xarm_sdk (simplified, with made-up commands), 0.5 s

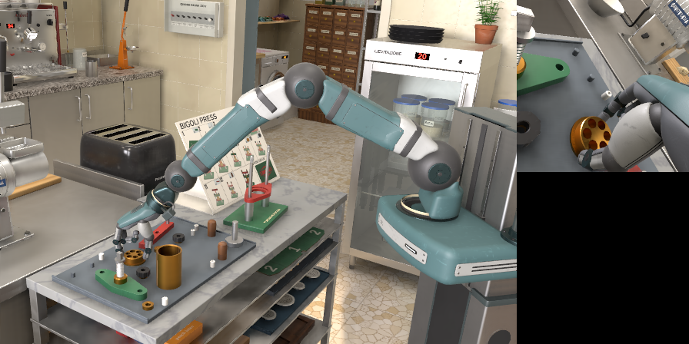R 710 -220 30, 0 0 -100, 94 -34 0, 27, tips 15 17 124, 16 75 126, 6 43 67. Base. Camera 754 992 670, -26 -91 -33, -96 26 6
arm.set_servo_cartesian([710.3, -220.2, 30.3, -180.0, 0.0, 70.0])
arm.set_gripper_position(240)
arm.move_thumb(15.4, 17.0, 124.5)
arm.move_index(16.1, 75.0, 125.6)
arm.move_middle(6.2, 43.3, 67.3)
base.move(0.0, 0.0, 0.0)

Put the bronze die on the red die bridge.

arm.set_servo_cartesian([679.8, -239.1, 67.5, -180.0, 0.0, 67.7])
arm.set_gripper_position(110)
arm.move_thumb(16.4, 33.8, 121.6)
arm.move_index(17.4, 58.7, 122.6)
arm.move_middle(6.2, 43.3, 63.9)
